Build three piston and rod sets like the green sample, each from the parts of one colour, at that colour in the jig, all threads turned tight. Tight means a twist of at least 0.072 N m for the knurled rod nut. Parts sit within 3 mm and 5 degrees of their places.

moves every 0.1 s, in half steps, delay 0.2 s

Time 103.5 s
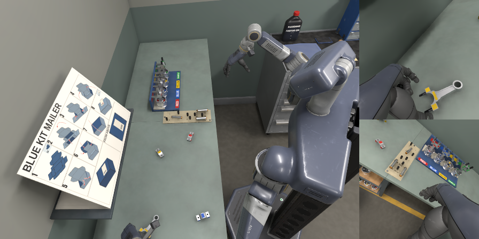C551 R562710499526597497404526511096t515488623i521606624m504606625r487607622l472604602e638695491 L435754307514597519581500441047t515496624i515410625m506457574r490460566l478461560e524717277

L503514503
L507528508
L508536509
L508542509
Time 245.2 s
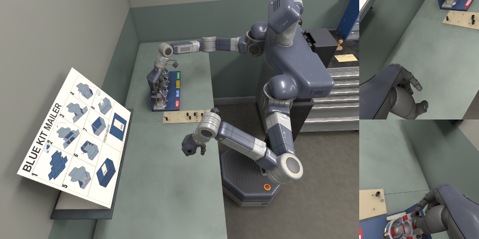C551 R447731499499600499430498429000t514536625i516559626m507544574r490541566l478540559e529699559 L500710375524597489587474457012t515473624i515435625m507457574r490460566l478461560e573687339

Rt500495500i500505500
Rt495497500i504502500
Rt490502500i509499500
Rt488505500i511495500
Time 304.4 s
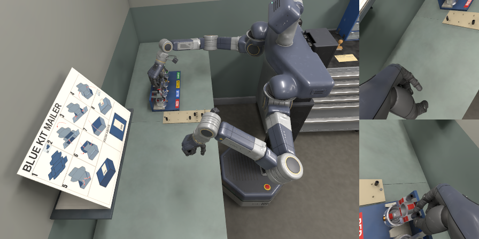C551 R447731509500600500429500430001t511536624i519558626m507545572r491541565l479540557e531699562 L500710375524597489587474457012t515473624i515435625m507457574r490460566l478461560e573687339

Rt503496500i499504500
Rt502496500i499505500
Rt499497500i502504500
Rt492499500i506501500
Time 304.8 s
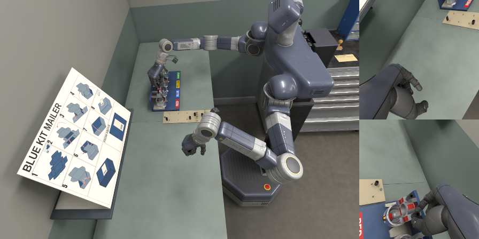C551 R447731509500600500429500430004t515533625i516560626m507545572r491541565l479540557e531699562 L500710375524597489587474457012t515473624i515435625m507457574r490460566l478461560e573687339

Rt488503500i510497500
Rt488506500i510494500
Rt495507499i506494499
Rt502508499i500492499
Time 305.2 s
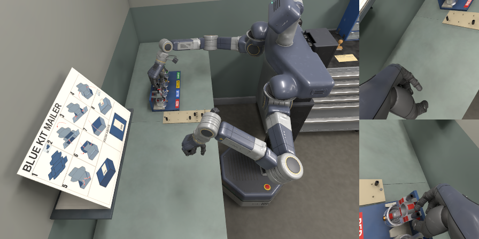C551 R447731509500600500429500430007t509531625i522562626m507545572r491541565l479540557e531699562 L500710375524597489587474457012t515473624i515435625m507457574r490460566l478461560e573687339

Rt507509499i496491498
Rt507508499i495491498
Rt507504499i496495498
Rt507504499i497496498
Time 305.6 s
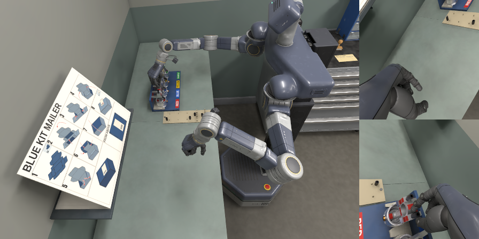C551 R447731509500600500428500430000t505539624i526554625m507545572r491541565l479540557e531699562 L500710375524597489587474457012t515473624i515435625m507457574r490460566l478461560e573687339

Rt508504499i497496498
Rt508505499i496496498
Rt509505498i496495498
Rt509506498i496494498
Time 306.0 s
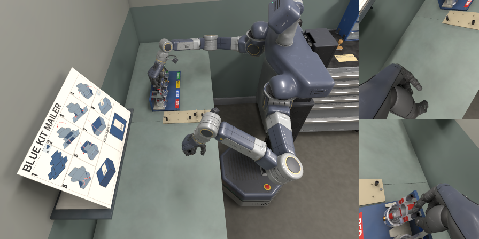C551 R447731509500600500429500430000t507538624i523555626m507545572r491541565l479540557e531699562 L500710375524597489587474457012t515473624i515435625m507457574r490460566l478461560e573687339

Rt509507497i497493497
hold
Rt506509497
Rt502498500i499503500
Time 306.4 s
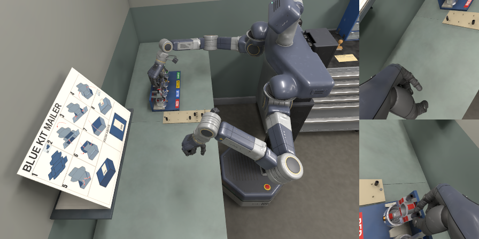C551 R447731509500600500429500430001t513535624i518558626m507545572r491541565l479540557e531699562 L500710375524597489587474457012t515473624i515435625m507457574r490460566l478461560e573687339

Rt502495500i499505500
Rt500496500i500505500
Rt495498500i504502500
R501500502t490502500i509499500
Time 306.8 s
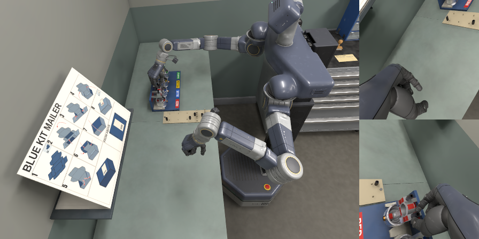C551 R447731509500600500429500430005t516533624i516560626m507545572r491541565l479540557e531699562 L500710375524597489587474457012t515473624i515435625m507457574r490460566l478461560e573687339

Rt488505500i511495500
Rt492506500i508494500
Rt498507499i501493499
Rt505509499i497492498
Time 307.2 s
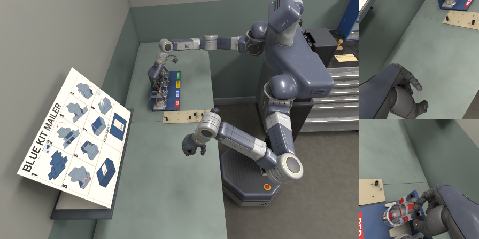C551 R447731509500600500429500430005t507532624i524561626m507545572r491541565l479540557e531699562 L500710375524597489587474457012t515473624i515435625m507457574r490460566l478461560e573687339

Rt507509499i495491498
Rt507505500i496495499
Rt507504500
Rt507504499i497495498
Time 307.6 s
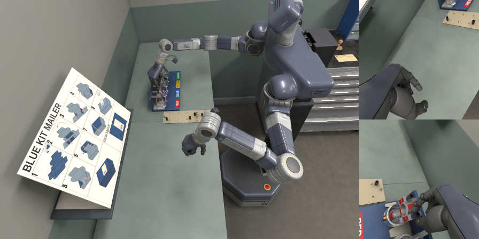C551 R447731509500600500428500430000t506539624i525554625m507545572r491541565l479540557e531699562 L500710375524597489587474457012t515473624i515435625m507457574r490460566l478461560e573687339

Rt508505499i497495498
Rt509505498i497495498
Ri496495497
Rt509507497i496494497
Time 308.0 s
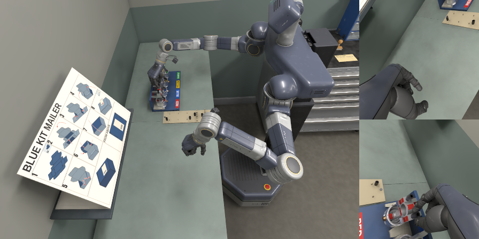C551 R447731509500600500429500430000t507537625i522555626m507545572r491541565l479540557e531699562 L500710375524597489587474457012t515473624i515435625m507457574r490460566l478461560e573687339

Rt508508497
Rt507508497
Rt503499500i499501500
Rt502496500i499505500
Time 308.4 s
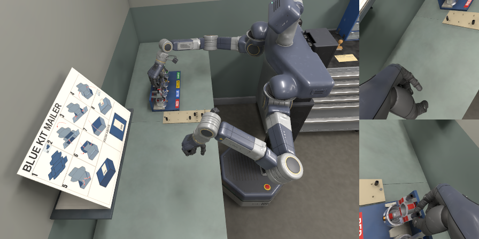C551 R447731509500600500429500430001t513535624i517558626m507545572r491541565l479540557e531699562 L500710375524597489587474457012t515473624i515435625m507457574r490460566l478461560e573687339

Rt501496500
Rt497497500i502503500
Rt492500500i507500500
Rt489504500i511497500
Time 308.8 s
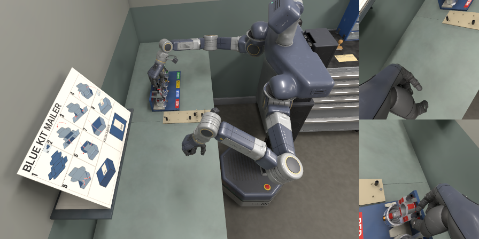C551 R447731509500600500429500430006t516532624i515562625m507545572r491541565l479540557e531699562 L500710375524597489587474457012t515473624i515435625m507457574r490460566l478461560e573687339

Rt490506500i510495500
Rt496507500i505494500
Rt502508499i498492499
Rt507509499i495490498
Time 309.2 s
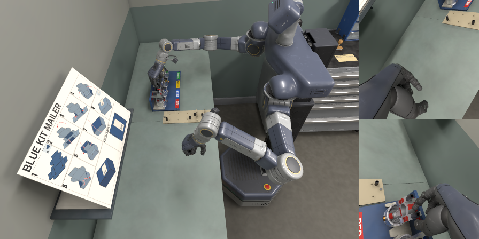C551 R447731509500600500429500430004t505534625i526560626m507545572r491541565l479540557e531699562 L500710375524597489587474457012t515473624i515435625m507457574r490460566l478461560e573687339

Rt508506499i495493498
Ri497495498
Rt507504499i497495498
Rt507505499i497495498
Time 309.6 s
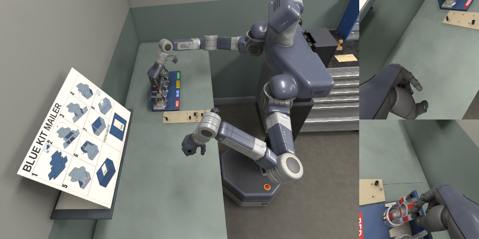C551 R447731509500600500429500430000t506539624i524554626m507545572r491541565l479540557e531699562 L500710375524597489587474457012t515473624i515435625m507457574r490460566l478461560e573687339

Rt508505498i496495497
Rt509506498i496495497
Rt509506498i496494498
Rt508507498i497493498
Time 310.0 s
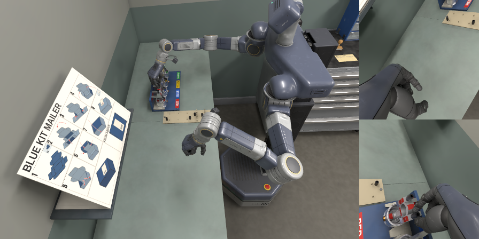C551 R447731509500600500429500430000t508537624i521556626m507545572r491541565l479540557e531699562 L500710375524597489587474457012t515473624i515435625m507457574r490460566l478461560e573687339

Rt507508497
Rt503500500i499500500
Rt502497500i499503500
Rt502496500i500505500
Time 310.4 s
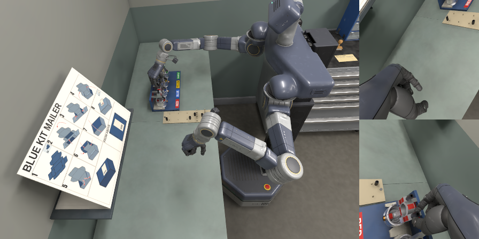C551 R447731509500600500429500430002t514535625i516558626m507545572r491541565l479540557e531699562 L500710375524597489587474457012t515473624i515435625m507457574r490460566l478461560e573687339

Rt500497499i501504499
Rt494499500i506502500
Rt489502500i510498500
Rt488505500i511495500
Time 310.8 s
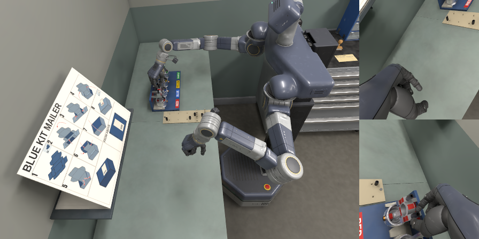C551 R447731509500600500429500430006t516532625i515562626m507545572r491541565l479540557e531699562 L500710375524597489587474457012t515473624i515435625m507457574r490460566l478461560e573687339

Rt493507499i506494499
Rt500508499i500493499
Rt506509499i496491498
Rt507508499i495491498
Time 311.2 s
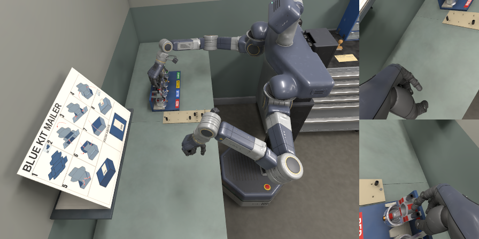C551 R447731509500600500429500430002t504535624i527559626m507545572r491541565l479540557e531699562 L500710375524597489587474457012t515473624i515435625m507457574r490460566l478461560e573687339

Rt507504500i496495499
hold
Rt507504499i497496498
Rt508504499i497495498
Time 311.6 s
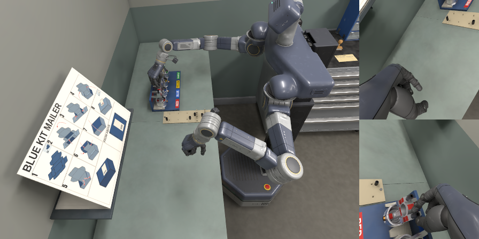C551 R447731509500600500429500430000t506540624i524554626m507545572r491541565l479540557e531699562 L500710375524597489587474457012t515473624i515435625m507457574r490460566l478461560e573687339

Rt509505498i497495497
Ri496494498
Rt508507497
Rt508508497
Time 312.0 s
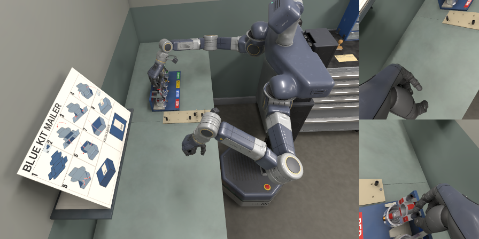C551 R447731509500600500429500430000t509537624i521557626m507545572r491541565l479540557e531699562 L500710375524597489587474457012t515473624i515435625m507457574r490460566l478461560e573687339

Ri499492497
Rt503498500i498502500
Rt502496500i498505500
Rt501496500
